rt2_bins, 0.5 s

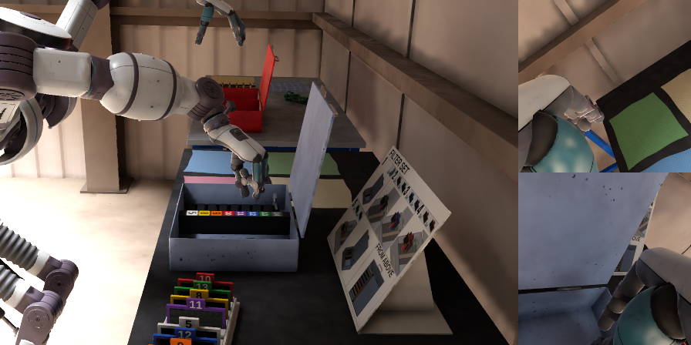R 784 -429 1014, 9 -2 -100, 74 -66 8, 3, tips 22 41 153, 24 74 155, 9 54 93. L 686 307 1282, 0 0 -100, -100 0 0, 119, tips 21 13 152, 30 -130 154, 6 -130 154. Base. Camera 745 -1747 1535, 4 94 -34, 100 -3 3

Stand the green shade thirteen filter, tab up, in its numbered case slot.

0 104 59 131 130 131 69 251 128 128 128 128 128 128 128 128 128 128 128 128 128 128 128 0 128 128 128 128 128 128 128 128 128 128 128 128
